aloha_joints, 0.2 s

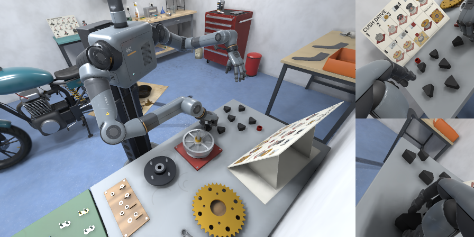R joints 29 35 -58 109 33 -53 15, 492 22 24, 2 3 -100, 59 81 4, 13, tips 17 26 123, 25 67 125, 6 44 71, -13 40 63. L joints 3 61 4 117 77 -73 -17, 519 345 185, 0 0 -100, -76 65 0, 96, tips 17 13 122, 29 -106 123, 6 -107 125, -18 -107 121. Torso joints 733. Base. Camera 688 -622 668, -39 65 -66, 88 47 -6
[0.059, 1.069, 0.075, 2.036, 1.352, -1.281, -0.293, 1.00, 0.017, 0.013, 0.122, 0.029, -0.106, 0.123, 0.006, -0.107, 0.125, -0.018, -0.107, 0.121, 0.500, 0.619, -1.019, 1.910, 0.576, -0.931, 0.264, 0.13, 0.017, 0.026, 0.123, 0.025, 0.067, 0.125, 0.006, 0.044, 0.071, -0.013, 0.040, 0.063, 0.733, 0.000, 0.000, 0.000]

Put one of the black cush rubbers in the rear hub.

[0.059, 1.069, 0.075, 2.036, 1.352, -1.281, -0.293, 1.00, 0.017, 0.013, 0.122, 0.029, -0.106, 0.123, 0.006, -0.107, 0.125, -0.018, -0.107, 0.121, 0.500, 0.619, -1.019, 1.911, 0.576, -0.931, 0.264, 0.00, 0.018, 0.032, 0.122, 0.025, 0.060, 0.124, 0.006, 0.044, 0.068, -0.013, 0.040, 0.062, 0.733, 0.000, 0.000, 0.000]
